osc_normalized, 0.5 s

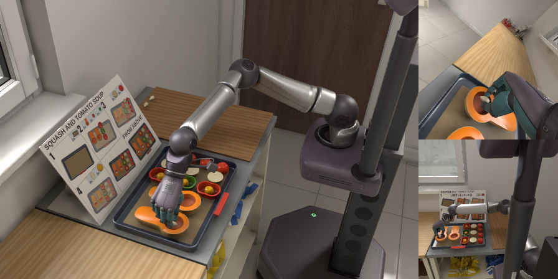R 439 536 54, 0 5 -100, 1 100 5, 4, tips 15 32 125, 16 58 126, 7 44 71, -9 40 63, -21 40 57. Base. Camera 33 1331 1080, 27 -73 -63, -93 -36 1

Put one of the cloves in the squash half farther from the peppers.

[0.000, 0.000, 0.000, 0.000, 0.000, 0.000, 0.78, 0.000, -0.046, 0.004, -0.001, 0.043, 0.008, 0.000, 0.000, 0.000, 0.000, 0.000, 0.000, 0.000, 0.000, 0.000, 0.000, 0.000, 0.000]
